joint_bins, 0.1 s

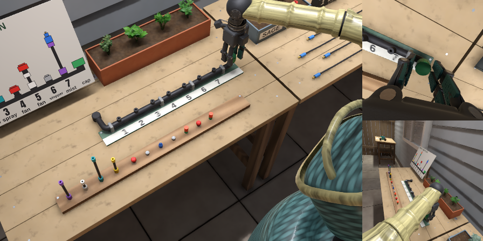R joints 97 46 79 88 95 84 -154, 841 -280 75, 0 0 -100, 27 -96 0, 43. Torso joints 568. Camera -13 351 1159, 51 -25 -82, -44 -90 0

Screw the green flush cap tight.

128 128 128 128 128 128 127 8 128
